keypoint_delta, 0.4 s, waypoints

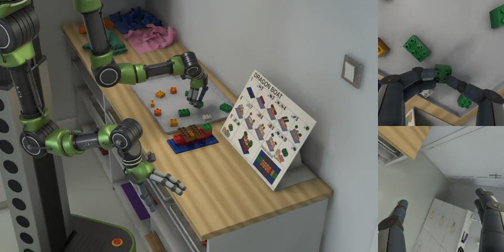R -71 1133 1282, 68 66 -31, 60 -75 -27, 126, tips 0 -75 146, 12 74 147, -12 74 147. L 41 1293 2092, 0 100 0, 54 0 84, 15, tips 0 16 129, 12 -15 130, -12 -15 130. Base. Camera 2106, 0 56 83, 100 0 0

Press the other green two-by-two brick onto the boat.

R500500500i500500500m500500500 L445444346496501484503501516t500495497i500504498m500504498 B500500500
